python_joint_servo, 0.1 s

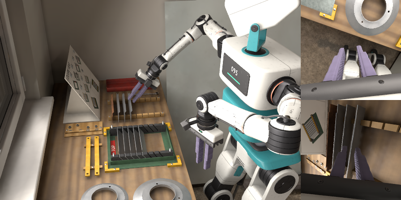R joints 82 99 -119 102 54 -20 -50, 410 -577 69, 59 -11 -80, -78 14 -60, 20. L joints 108 50 -106 129 -82 81 94, 341 180 218, -1 0 -100, 30 -95 0, 31. Torso joints 375. Base. Camera 837 1142 1135, -25 -82 -52, -95 30 -1
right.servo_j([1.438, 1.736, -2.081, 1.788, 0.938, -0.351, -0.880])
right.gripper.move(0.020)
left.servo_j([1.887, 0.869, -1.854, 2.251, -1.430, 1.412, 1.644])
left.gripper.move(0.031)
torso.move(0.375)
base.move(0.000, 0.000, 0.000)

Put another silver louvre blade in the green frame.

right.servo_j([1.447, 1.693, -2.117, 1.766, 0.871, -0.333, -0.792])
